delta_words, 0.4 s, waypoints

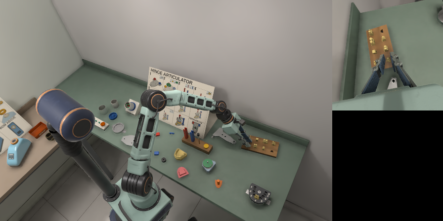R 235 1144 746, 52 82 -25, -43 0 -90, 20. Base. Camera 1191, -13 73 67, 98 18 0

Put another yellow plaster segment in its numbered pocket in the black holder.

R down 2 tipaway 0 close 11 B500500500
